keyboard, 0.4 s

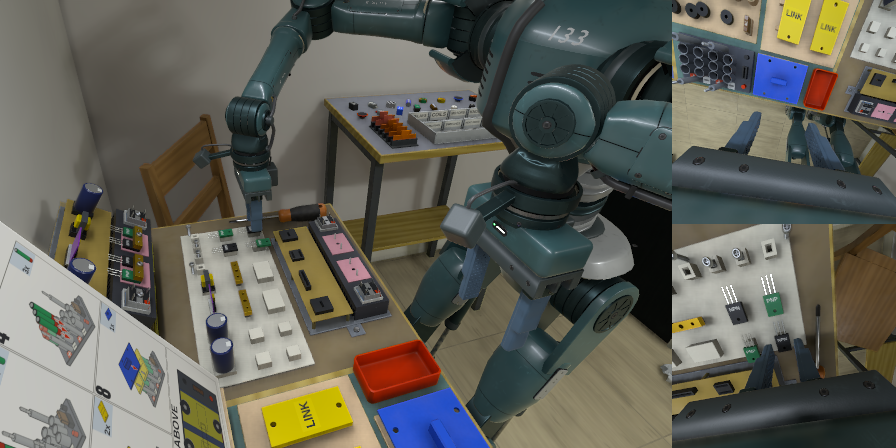R -128 493 729, 1 100 1, -35 0 94, 28. L 177 318 328, 0 100 0, -35 0 94, 62. Base. Camera 534, 4 56 83, 100 -6 0

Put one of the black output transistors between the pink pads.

R> d1 f11 e1
